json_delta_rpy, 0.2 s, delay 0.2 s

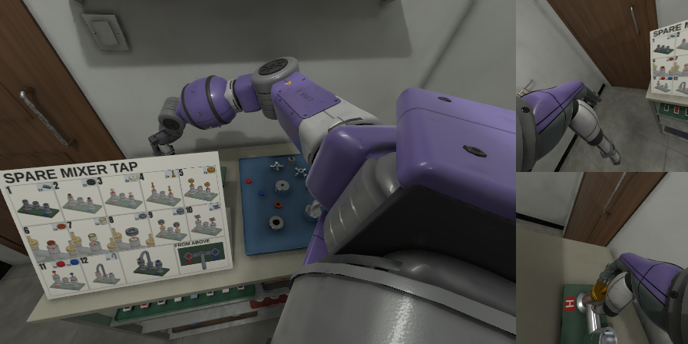R 648 -326 89, 0 0 -100, 100 2 0, 35, tips 15 21 124, 24 72 126, 6 72 125, -10 41 66. L 401 291 319, 0 0 -100, -100 0 0, 96, tips 15 12 123, 21 -106 124, 4 -106 125, -13 -107 122. Base. Head -60 43. Camera 123 -72 485, 37 -64 -68, -86 -51 0

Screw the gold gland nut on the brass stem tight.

{"right": {"position": {"x": 0.2, "y": -0.3, "z": -0.2}, "rotation": {"roll": 0.1, "pitch": 0.2, "yaw": -23.4}, "grip": 0.18, "thumb": {"thumb_x": 0.6, "thumb_y": 1.9, "thumb_z": -1.1}, "index": {"index_x": 0.0, "index_y": -3.0, "index_z": 0.1}, "middle": {"middle_x": 0.0, "middle_y": -1.4, "middle_z": -0.6}, "ring": {"ring_x": 0.0, "ring_y": 0.0, "ring_z": -1.9}}}
